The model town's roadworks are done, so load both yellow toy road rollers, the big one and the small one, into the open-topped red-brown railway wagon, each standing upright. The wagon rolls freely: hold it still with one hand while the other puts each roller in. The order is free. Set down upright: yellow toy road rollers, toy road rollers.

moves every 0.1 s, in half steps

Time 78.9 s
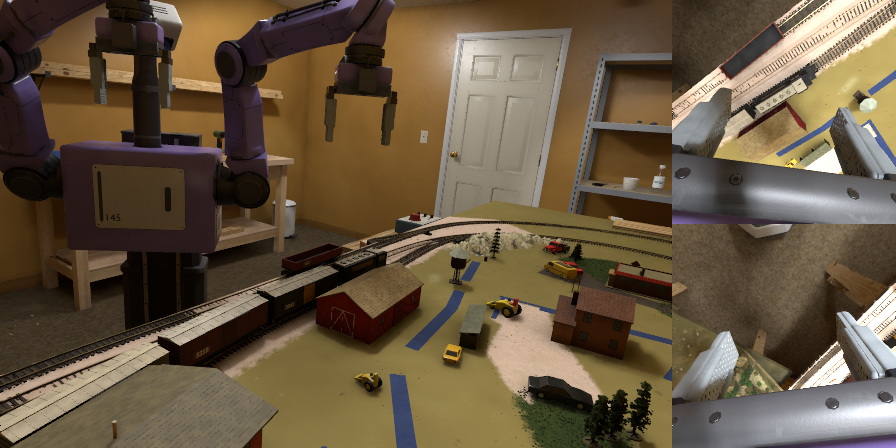C514 R412496445500600500599500516094e340476471 L509505455500600500599500516094e444469504

R500500500500500500460 L500500500500500500460
R514512496494496500460 L514510490498498499460e504504482
R538532494484490497460 L538524477496494499460e515512463
R560552492474484495472 L563542461492488499485e533516450
R574560488469480493500 L581554450488484498500
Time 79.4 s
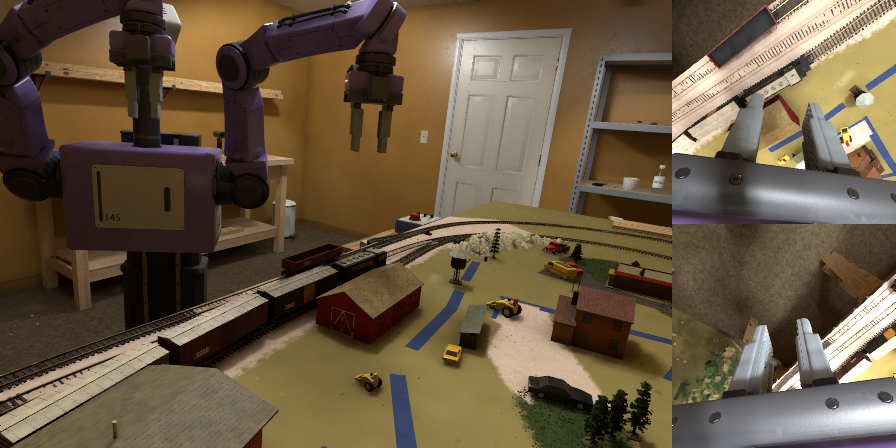C514 R418502444502599490598500522026e341477470 L516510450500600497598500520039e447471499

R574560488465478490500 L590560445486482497500
R571556491464476487500 L592560446485482495500
R567552492465476485500 L590558445483480494500
R565548491467476486500 L588560444482478491500
R563548491467476486500 L590560443482478491500
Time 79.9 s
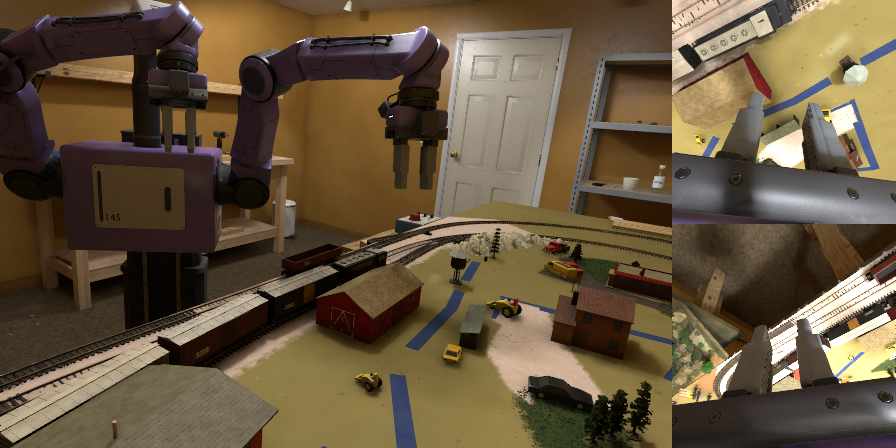C514 R434514442515593466592500539026e344480466 L536523438505599486594500535039e461476490

R565548491467476484500 L592562444484478492500e556542456
R563548491466476482500 L592562444484476492500e561546460
R563544491469476480500 L592564444484476490500e561548466
R560544492469476480500 L590564443482478490500e563552472
R561542494469476479500 L590564445484480490500
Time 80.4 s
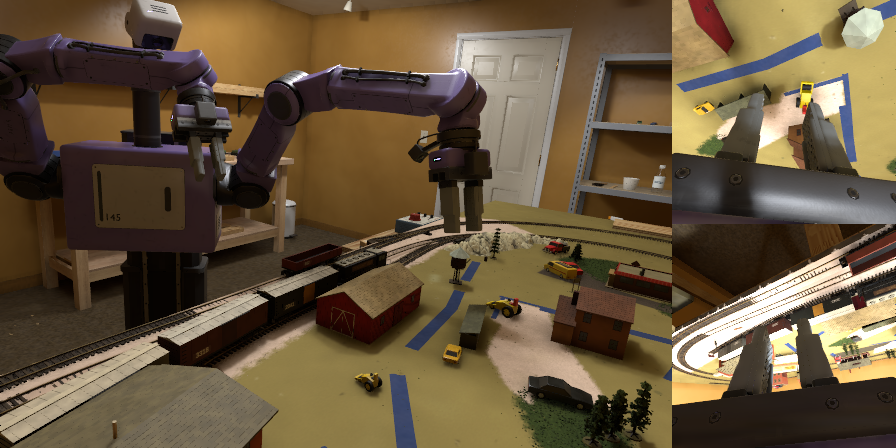C514 R448525440534579448583500555026e346483462 L557538425514596476586500550039e476487482

R563544495469476479500 L586564448484480490500
R563544495470476477500 L581562450486482491500
R564546493472478477500 L569560456488486492500
R563546495473476475500 L555556464491490495500
R565546496473476474500 L537542475495494496500
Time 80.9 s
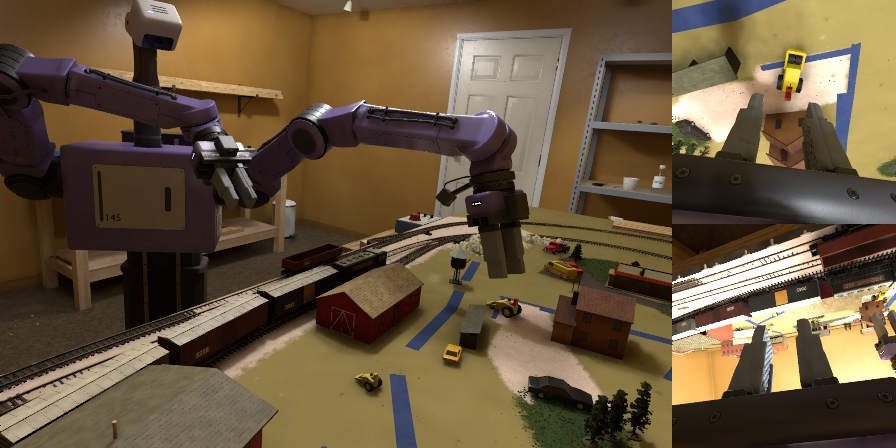C514 R463535438556558441572500569026e350487459 L573551416521593471580500560039e489502477

R567550496474476472500
R570552495476476472500
R570556495476476472500 L500498500
R565556496479478476500
R560556494484484479500
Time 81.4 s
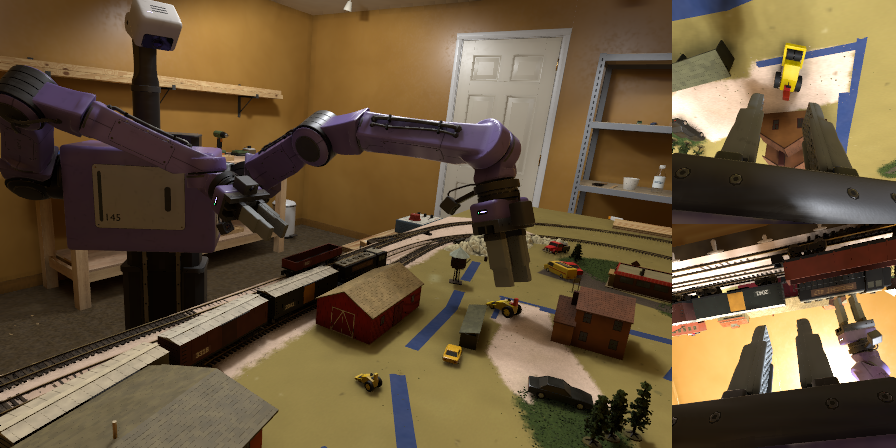C514 R478547437575535444559500580026e359496456 L574553415523593470580500560039e491505476

R544542495490490486500
hold
hold
hold
R498500499
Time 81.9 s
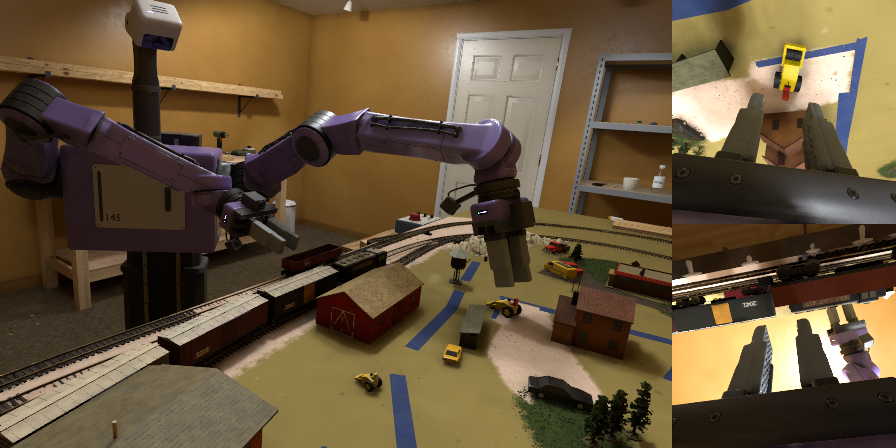C514 R482551437578530446557500582026e363501454 L574553415523593470580500560039e491505476

R501500498500500500497 L500500500500500500497
R506508496e501516490 L500512500
R512518491500498500497e505534480 L499532502500498500497
R515526488e510542478 L497542501
R515524488e511534487 L498542499500498500497
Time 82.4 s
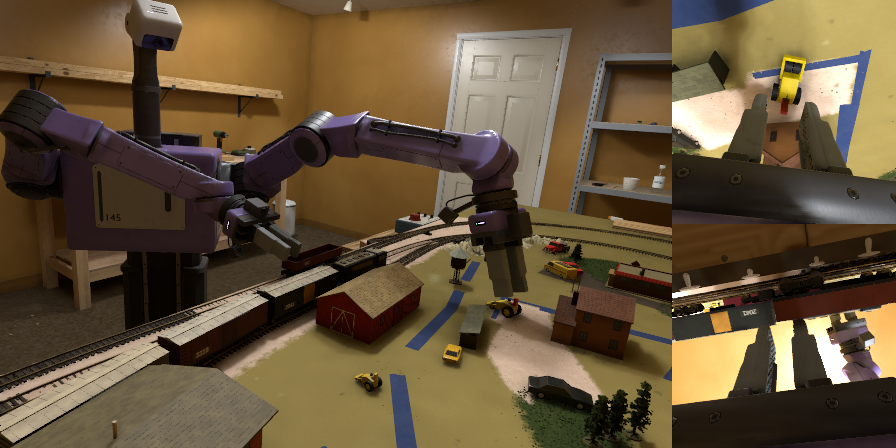C514 R485554435579530446556500583020e364506452 L574558415523593471579500561029e490506475

R511518493 L501528498
hold
L499502502
R498498499500500500497 L497498501500500500497
hold
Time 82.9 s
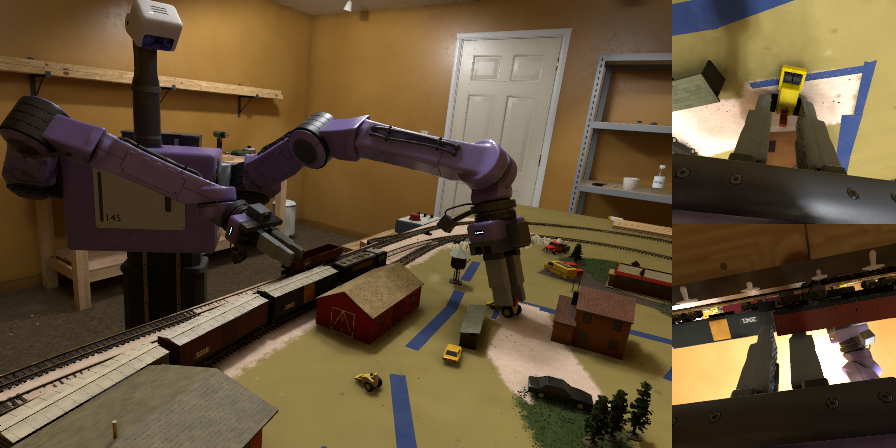C514 R486556435579530446556500583017e365509451 L574561415523593471579500561026e490506474

R498500499500500500497 L500500500500500500497
R500500500 L500500500
R500500500500500500497 L500500500500500500497
hold
R499500502500500500497 L498498499500500500497
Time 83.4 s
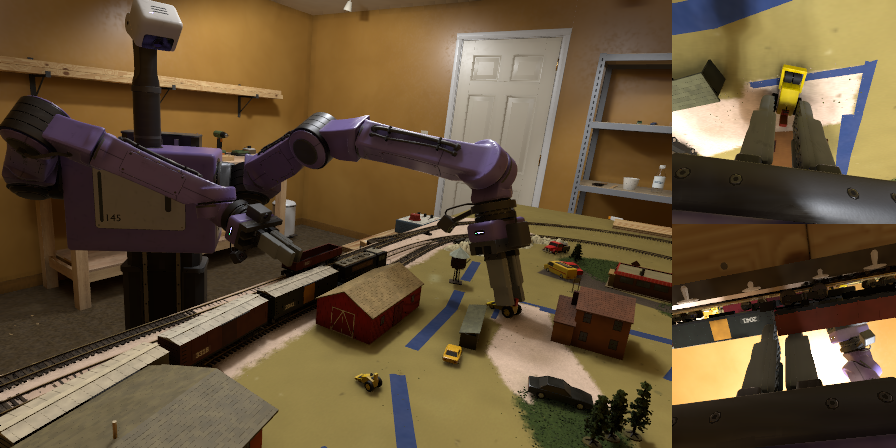C514 R486556435579530446556500583004e365509451 L574561415523593471579500561017e490506474

hold
R500500500500500500497 L500500500500500500497
R500498500
L499500502500500500497
hold
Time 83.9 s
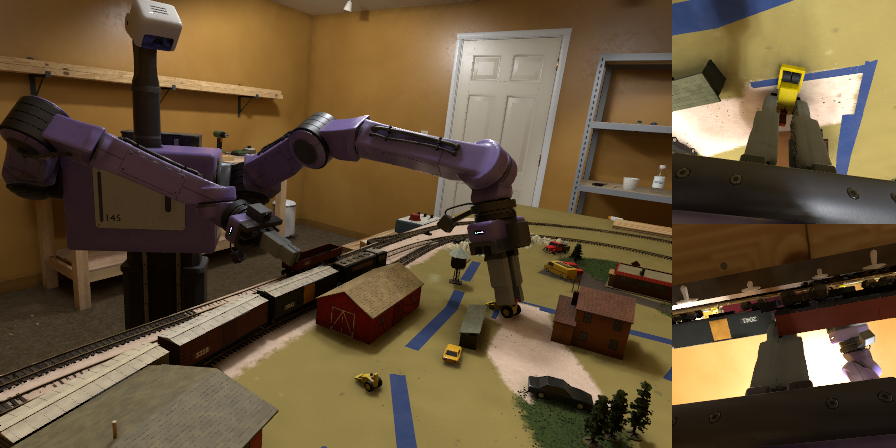C514 R486556435579530446556500583001e365509451 L574561415523593471579500561016e490506474

hold
R500500500500500500506 L500500500
hold
hold
hold
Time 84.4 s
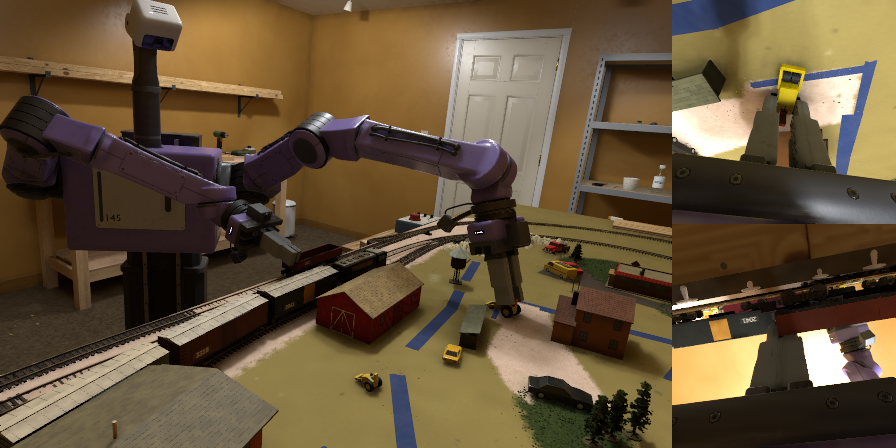C514 R486556435579530446556500583002e365509451 L574561415523593471579500561016e490506474

hold
L492478504500502500500
L481456510500506500500
L456438523498518499500
L432436537500528500500e438414525
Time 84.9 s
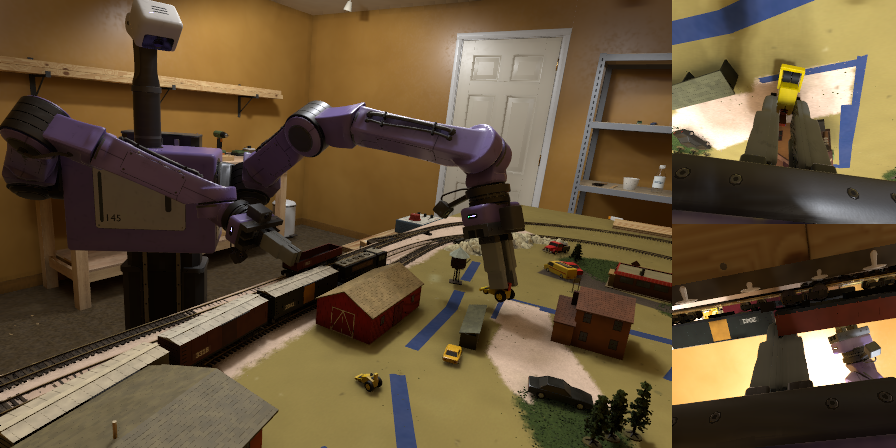C514 R486556435579530446556500583002e365509451 L570554417521593469583500556016e487501476

L416444546500538500500e427408533
L409454548500542500500
L408468550500544500500
L409476548502544501500
L410484549502544501500
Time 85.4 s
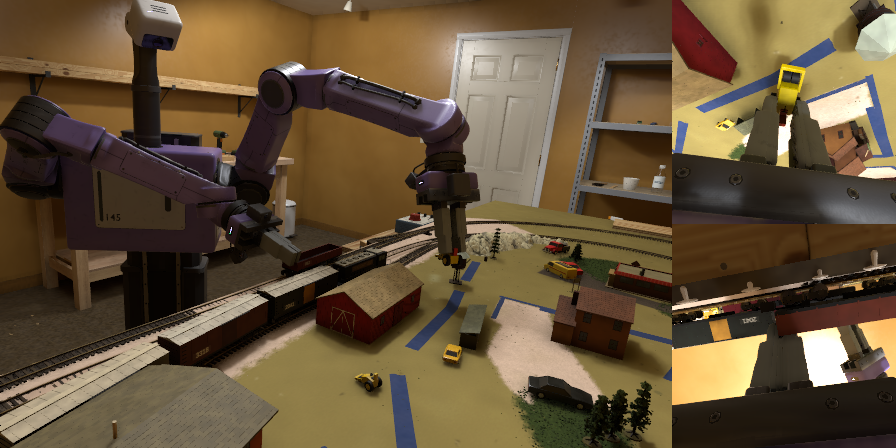C514 R486556435579530446556500583002e366509451 L550545428511592463596500527016e472482486

L413486548502544501500
L414490546502546501500e457462550
L414492546502546501500e452470540
L414496546501546503500e444478525
L413498548501544503500e438482514
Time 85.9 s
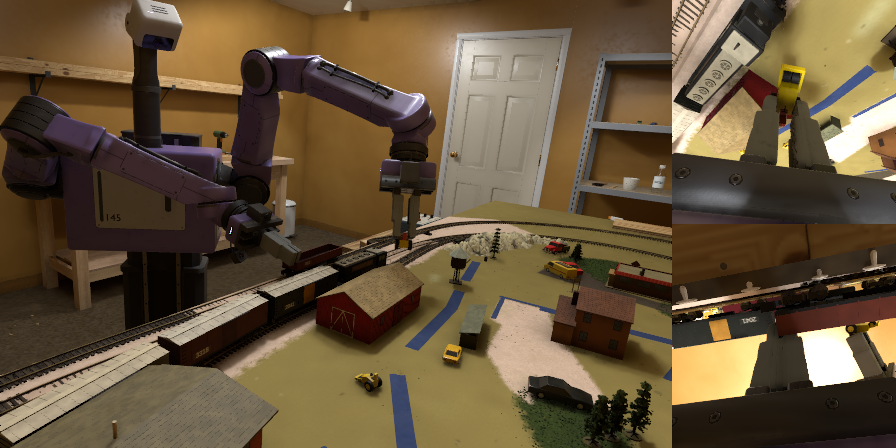C514 R486556435579530446556500583002e365509451 L531543438498593462600499493016e460473496

L411500547501544503500e432488506
L409502548502544501500e428494500
L405506551502546501500e427496504
L405510553500544500500e434494519
L405516553499542502500e442492530
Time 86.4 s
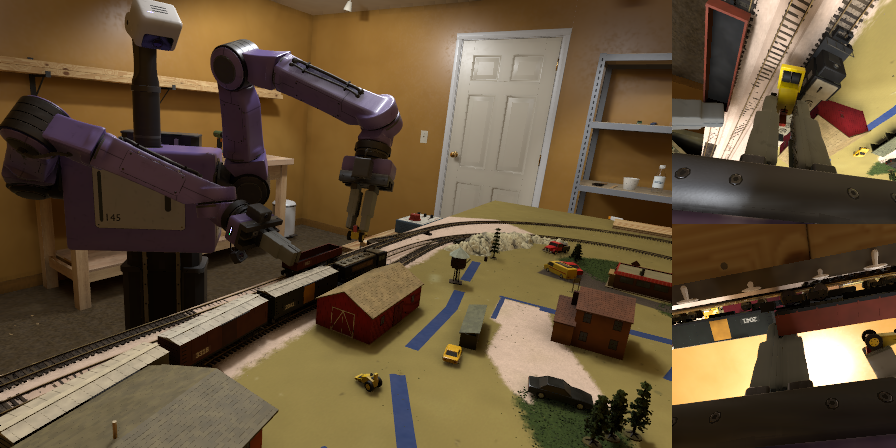C514 R486556435579530446556500583002e366508451 L510545450486593465592499460016e444471498

L410522551501538503500
L426530542501530503500
L447536530502522501500
L469528516
hold
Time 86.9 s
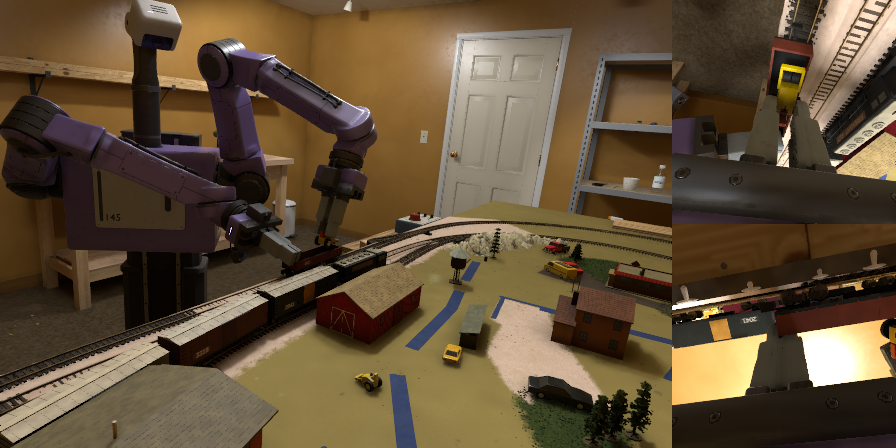C514 R486556435579530446556500583002e365508451 L497551457479593469583500444016e436470504

hold
hold
hold
hold
L500506500
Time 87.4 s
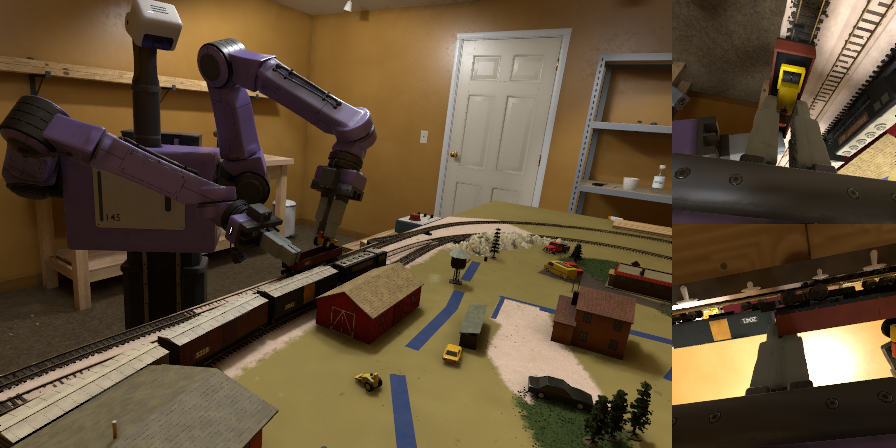C514 R486556435579530446556500583002e365508451 L497551457479593469583500444016e435470504

L501512498
L501518498
L499518497
L498520499
L500520500
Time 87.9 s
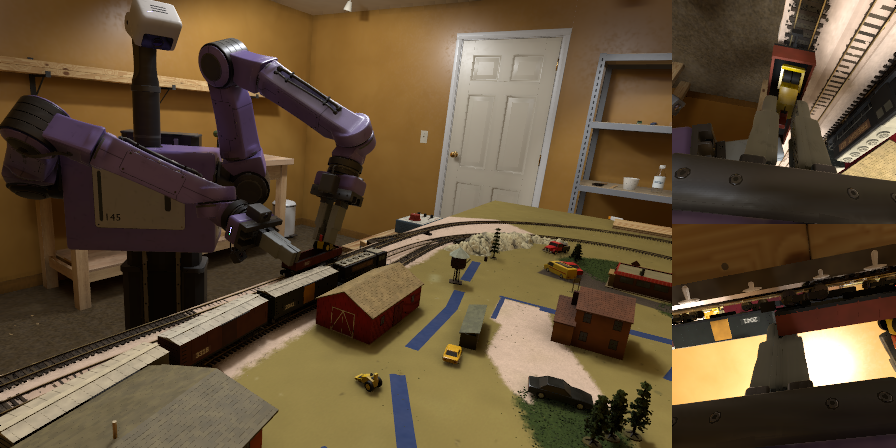C514 R485556435579530446557500582002e366508451 L497554457480593468583499444016e436470503

Le502504488
R502498501499498497506 L500518500
hold
hold
hold
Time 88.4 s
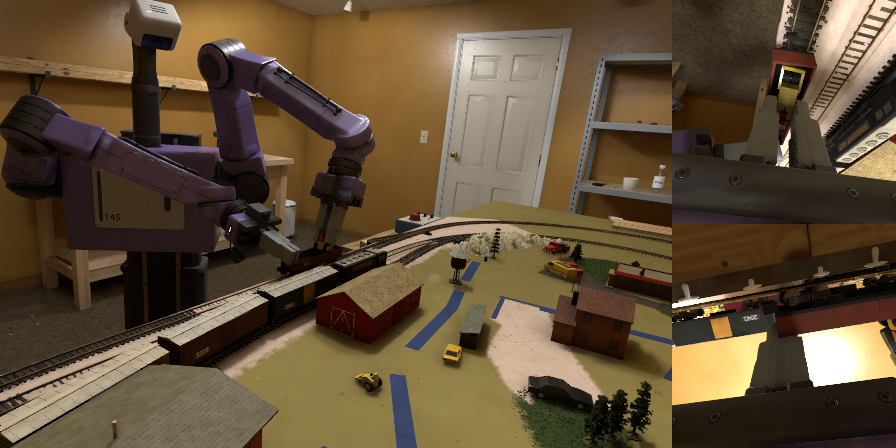C514 R485555435579529446557500582002e366508451 L497554457480592467583498444016e436470502

hold
hold
L498508499
L498502499
L498496499
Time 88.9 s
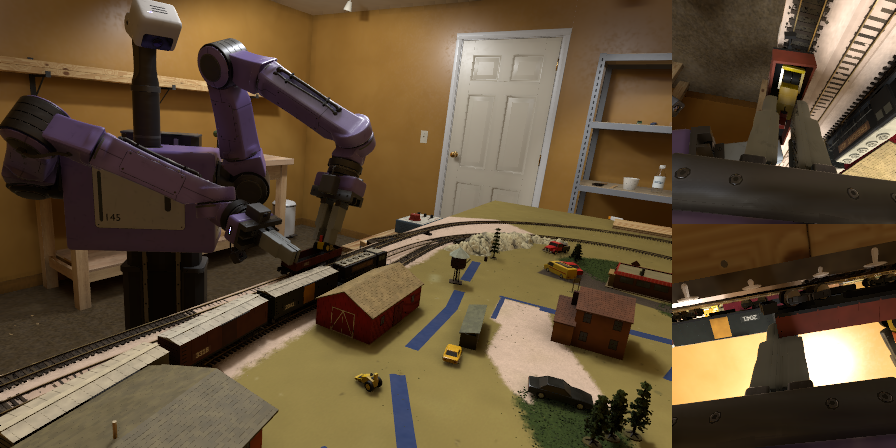C514 R486555435579529446556500583002e365509451 L497554457480593468583499444016e436471502

L498494499
L498492499
L500492500
L500494500
hold
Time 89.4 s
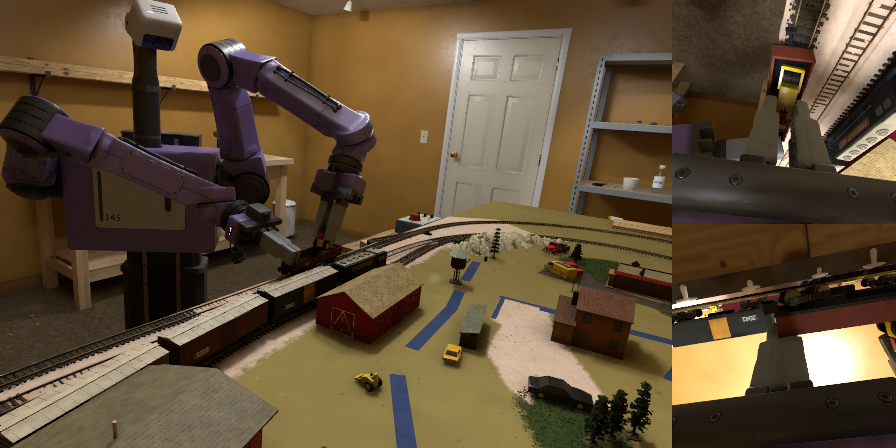C514 R486555435579529446556500583002e365509451 L497553457479593469583500444016e436470503

hold
hold
hold
hold
hold
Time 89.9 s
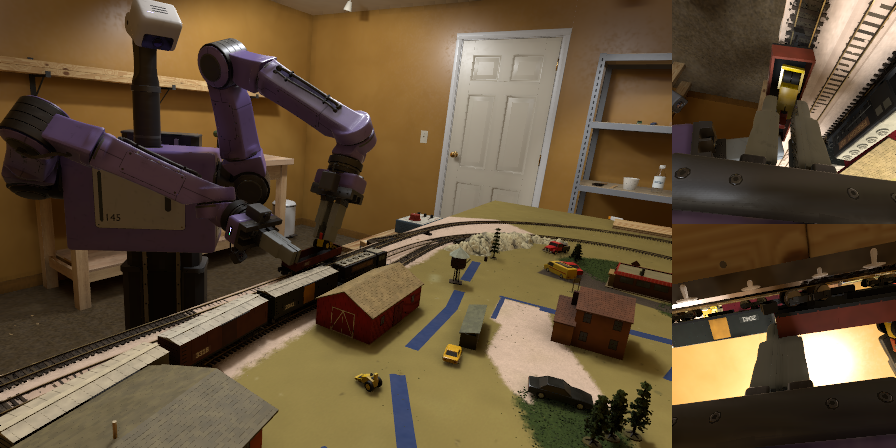C514 R486555435579529446556500583002e365509451 L497553457479593469583500444016e436470503

hold
hold
hold
hold
hold
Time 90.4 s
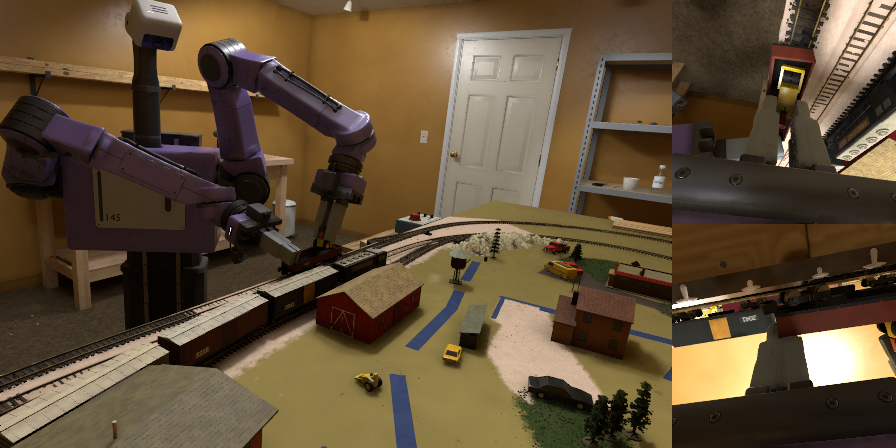C514 R486555435579529446556500583002e365509451 L497553457479593469583500444016e436470503

hold
hold
hold
hold
L500494500
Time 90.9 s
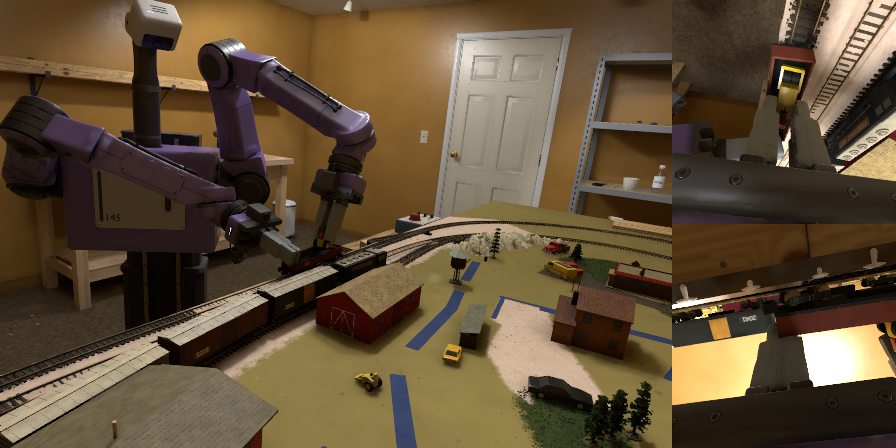C514 R486555435579529446556500583002e365509451 L497553457479593469583500444016e436470503

R500500500501500503500 L500490500
R500498500 L500486500
R502498501502500505500 L500484500
R503498499e501504498 L500486500
Re500510494
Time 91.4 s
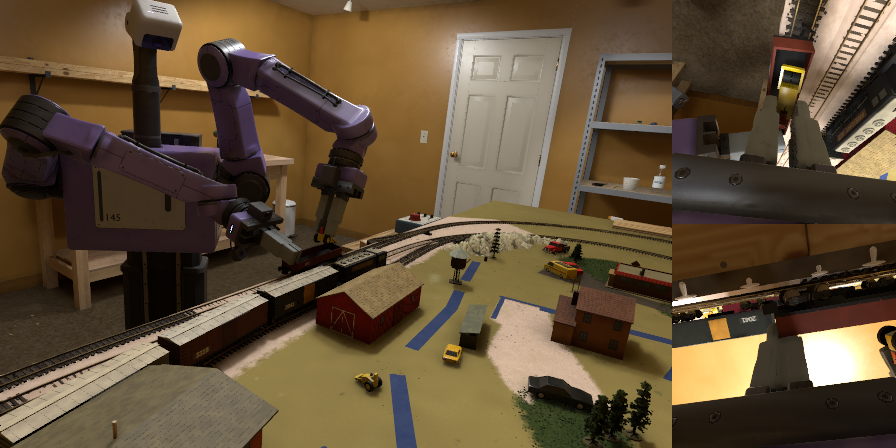C514 R486555435578532447556501583002e365508451 L497550457479593469583500444016e435470504

R501500498e498516489 L498496499
R503500499e499516491 L498498499
R503500499e500512494
Re501506498
R501498498
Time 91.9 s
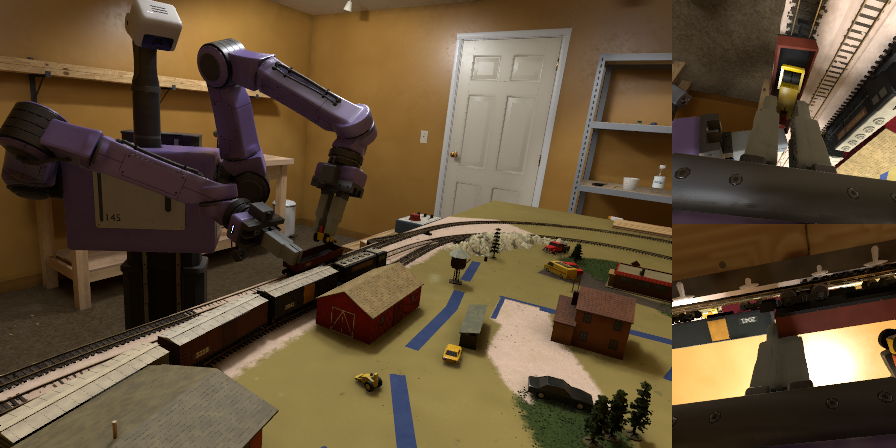C514 R487555434579532447556500583002e365511450 L497549457479593469583500444016e435470504

hold
hold
hold
hold
hold
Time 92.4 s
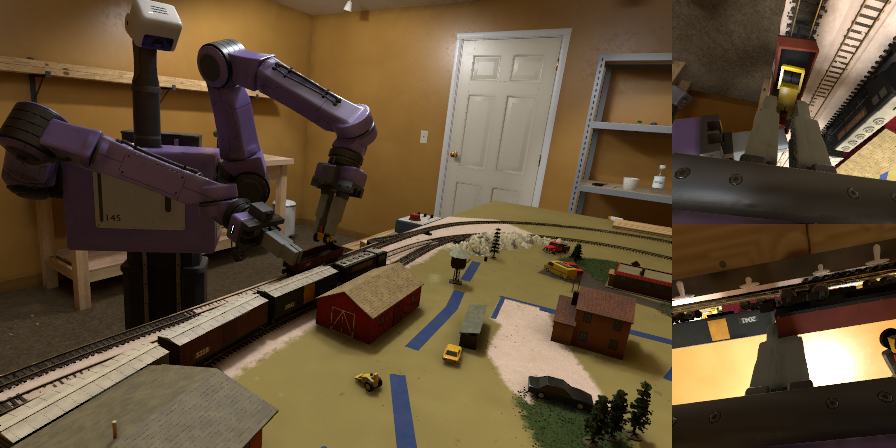C514 R487555434579532447556500583002e365511450 L497549457479593469583500444016e435470504

R499500502500502500500
R497500501
R497500501499502497500
R497498501496500494500 L499502502
R497500503493500491500 L499504502
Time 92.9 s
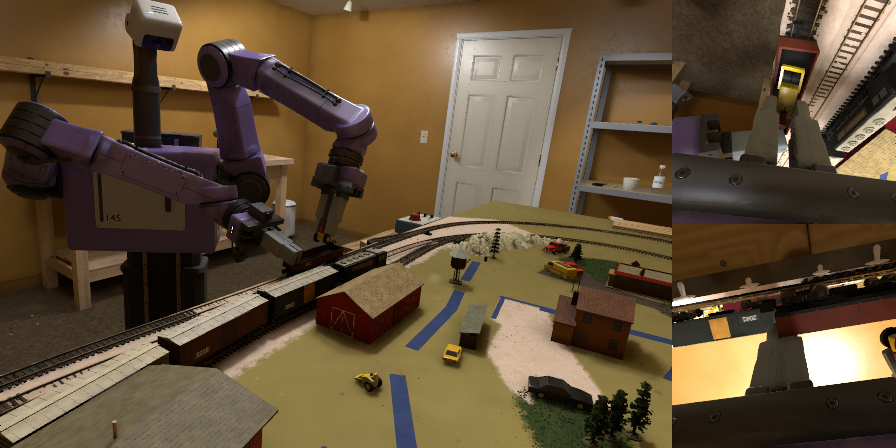C514 R486555434579529445557500582002e365511450 L497550457479593469583500444016e435470504

R495500502493500489500 L497508501
R495500502493500489500 L498510499e500502489
R497498503493500489500 L498512499
R497498503493500491500 L500512500
R497500503494500492500 L500510500
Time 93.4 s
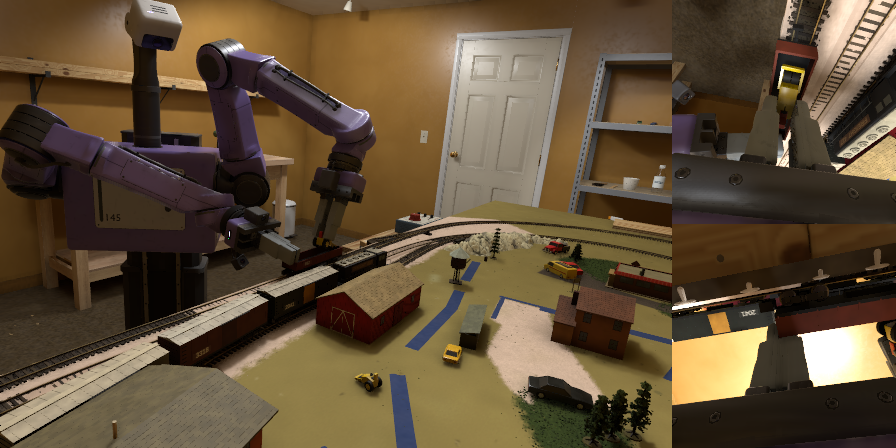C514 R485555435580520444557500582002e365512449 L497552457479593469583500444016e435471503

hold
L500502500
hold
hold
L500500500503500503500
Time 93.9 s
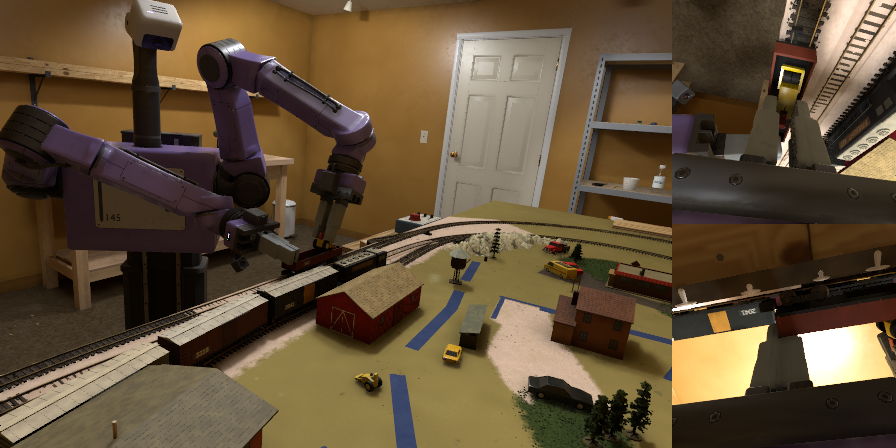C514 R485555435581518444557500582002e365512449 L497553457479593469583500444016e435471503

L500500500506500508500
L500500500506500508500
L500502500506500508500
hold
L500502500
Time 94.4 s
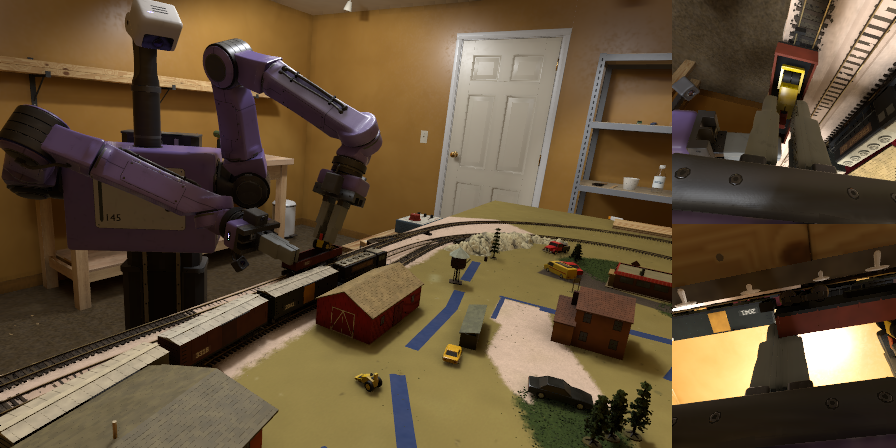C514 R485555435581518444557500582002e365512449 L497553457474593473583507444016e439470502

L500502500
hold
L500502500
L500502500
hold
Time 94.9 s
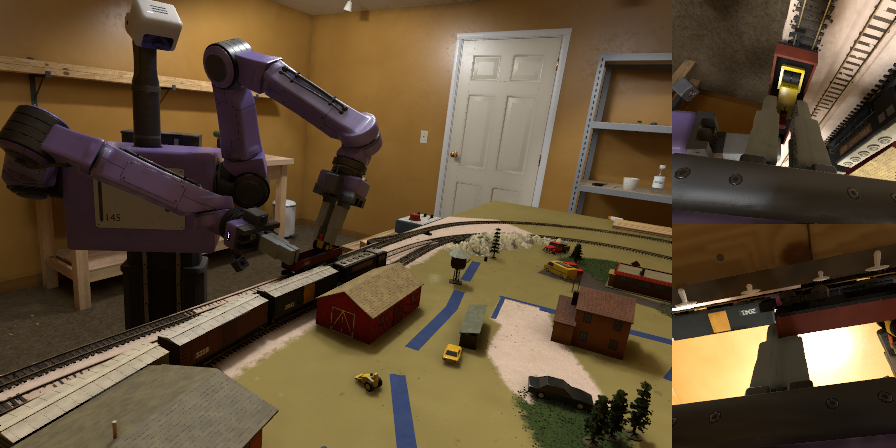C514 R485555435581518444557500582002e366512449 L497553457474593472583507444016e439470501

hold
hold
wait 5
L500502500498500499500
L500502500499500497500
L500504500499500497500
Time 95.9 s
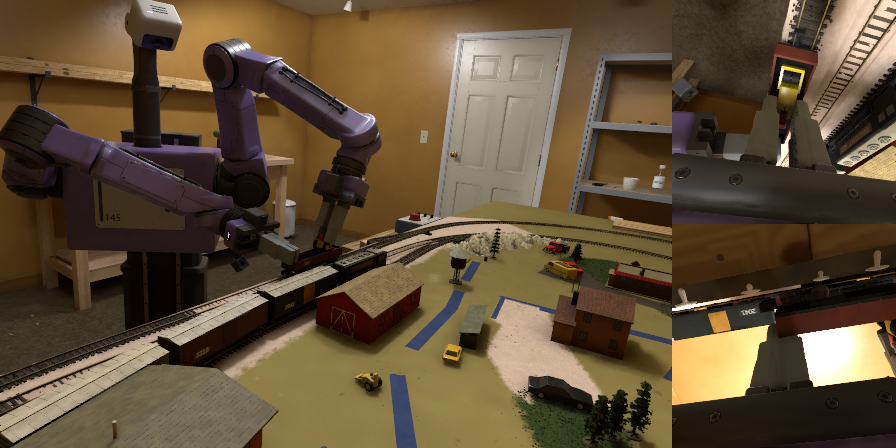C514 R485555435581518444557500582002e366512449 L497553457475592472583505444016e439470502

hold
hold
hold
L500502500499500497500
L499500502
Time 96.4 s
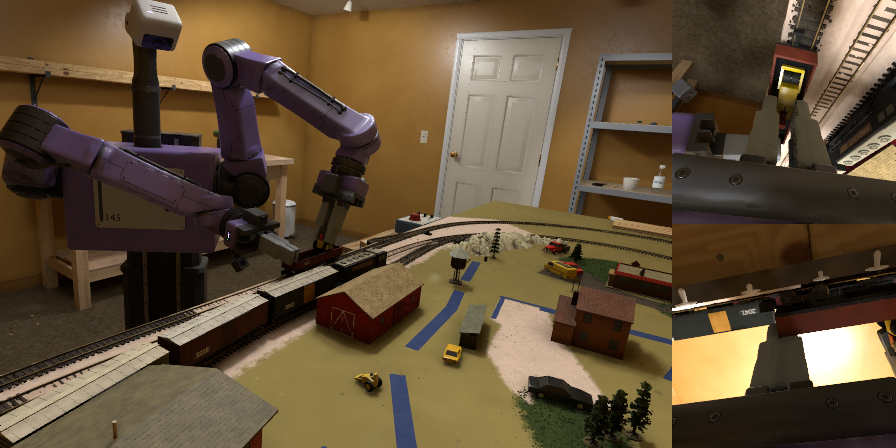C514 R485555435581518444557500582002e366512449 L497553457476592471583504444016e439470502

L497500501499500497500
L497500501499500497500
hold
L497500501
L500500500502500501500
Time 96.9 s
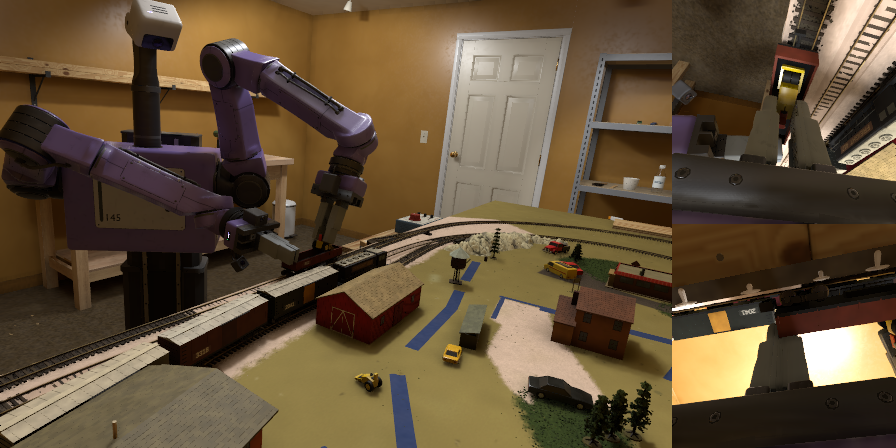C514 R485555435581518444557500582002e365512449 L496554457477593470583503444016e437470502

L500502500503500503500
hold
L500504500503500503500
L500502500501500503500
hold
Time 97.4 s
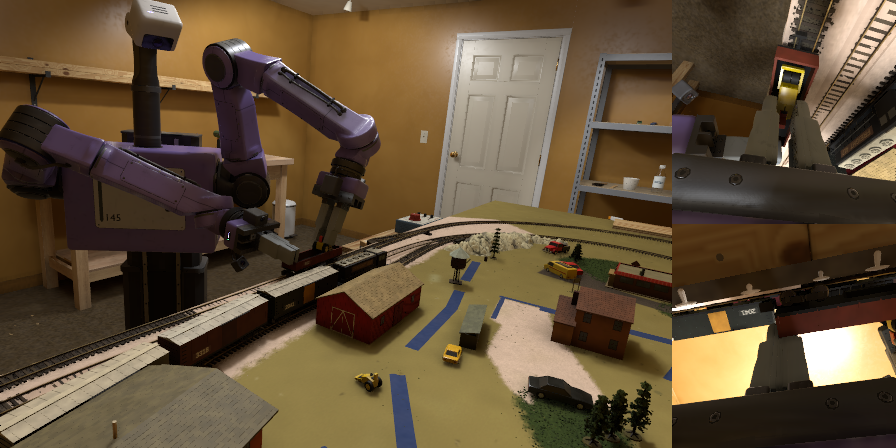C514 R485555435581518444557500582002e365512449 L497554457475593472583506444016e439470502

hold
L500500500501500498500
L500504500503500497500
L498506499504500495500
L498506499504500495500
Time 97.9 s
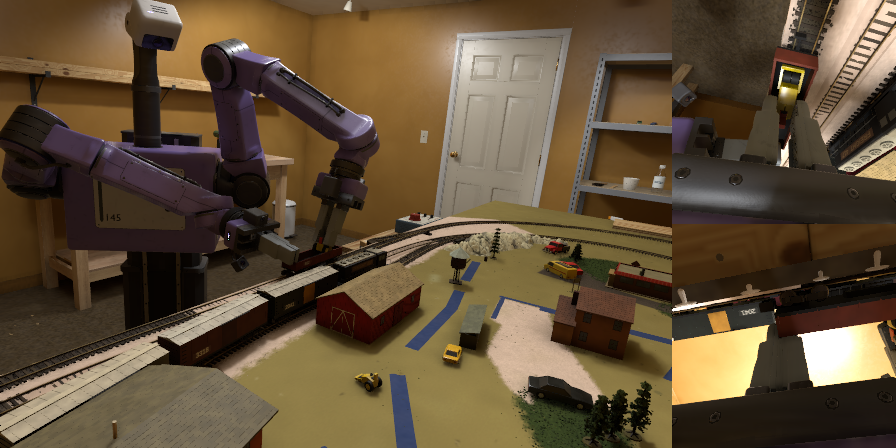C514 R485555435581518444557500582002e365512449 L497555457476593473583505444016e438471501

L498506499504500495500
L500506500502500494500
hold
L500504500
hold
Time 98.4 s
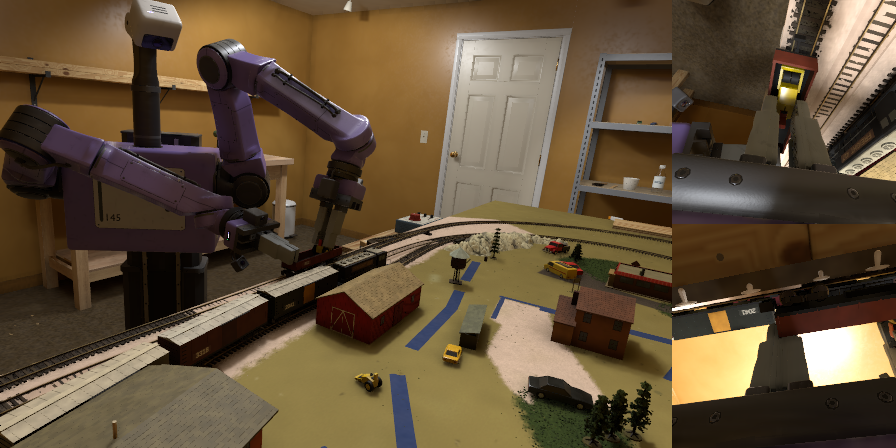C514 R485555435581518444557500582002e366512449 L497556457479594475583503444016e436471500

hold
hold
hold
hold
hold
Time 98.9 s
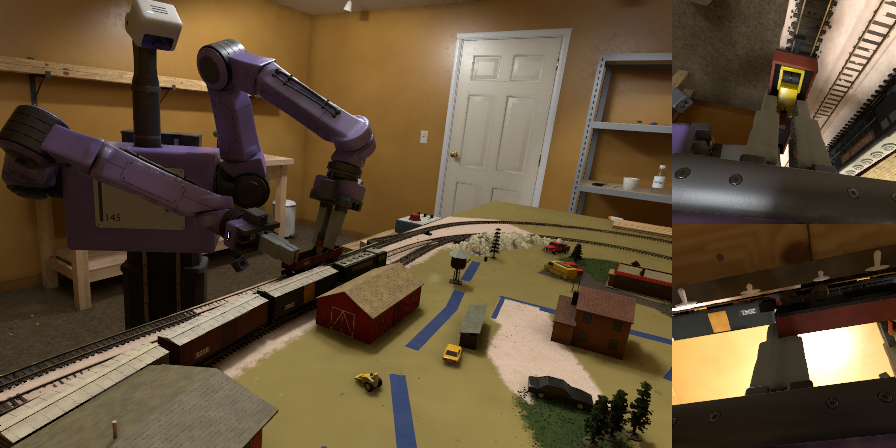C514 R485555435581518444557500582002e365512449 L497556457479594475583503444016e436471500

hold
hold
L499502497506500496500e486508485
L497504497511500493508
hold
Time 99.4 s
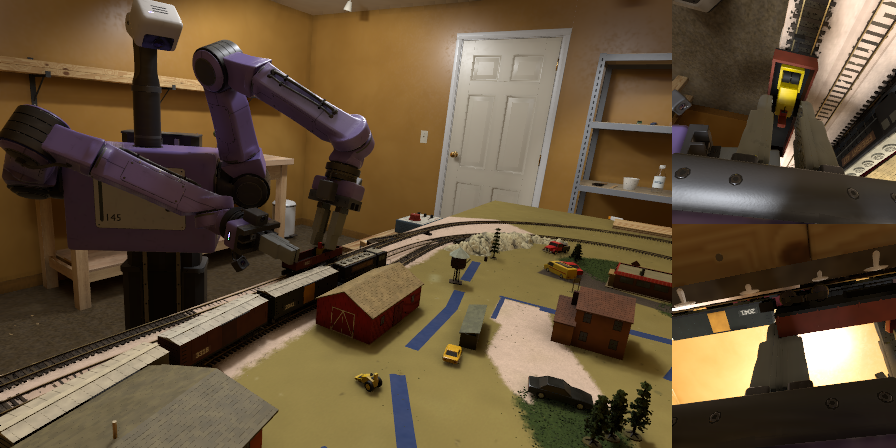C514 R485555435581518444557500582002e365512449 L496556457482596478583503444024e434472498

L497498497505500498514
L501478492501498498500
L504458478498496499500
L508446448495484502500
L510446419492472504500e511502487
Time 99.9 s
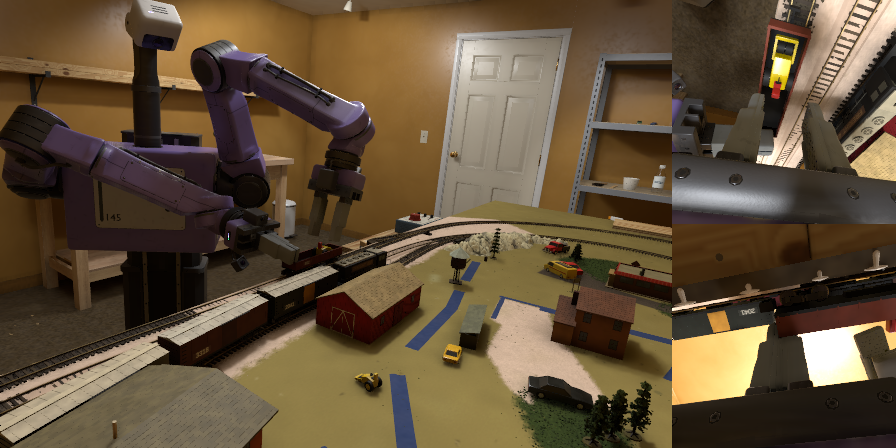C514 R485555435581518444557500582002e365512449 L497549451483596477586503449038e433473498

L513454397490464505500e514508473
R500500500 L514464390488460504500e512512466
L515474391486458504500e512514466
L516480395486458504500e508516465
L515486397487458502500e507518462
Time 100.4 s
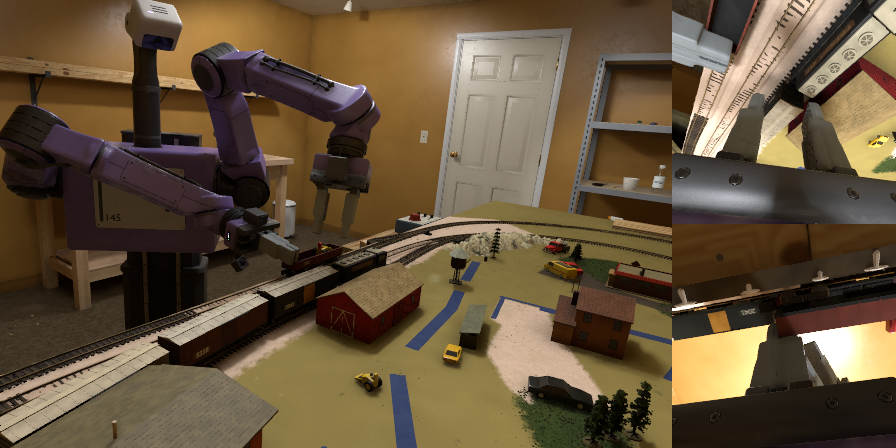C514 R485555435581518444557500582002e365512449 L500542427489593465597503478038e436475491

L515488399485458501500e501520460
L517492400485458499500e500524460
L518494402485456499500e502522465
L517498404486456497500e510516472
L519498405486458497500e516512478
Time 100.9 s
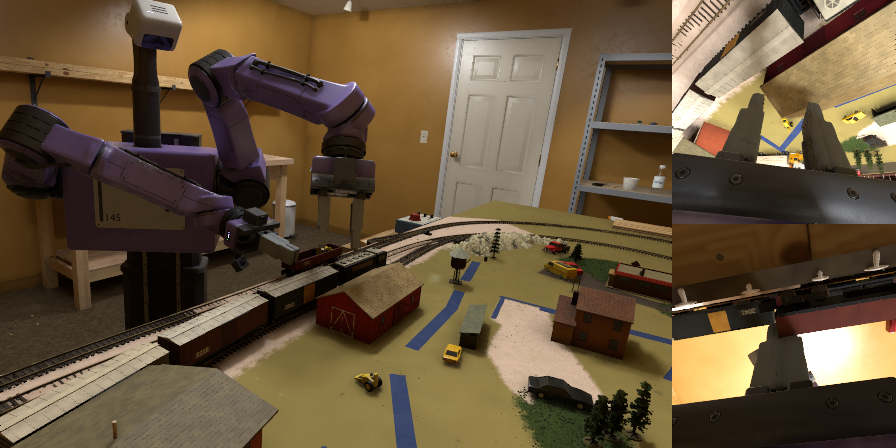C514 R485555435581518444557500582002e365512449 L504541405503589455599502510038e437480483

L519500405485458495500e519516475
L519502405485458495500e519522471
L520506403487456495500e518528462
L522508402487458493500e517536453
L525510401487458493500
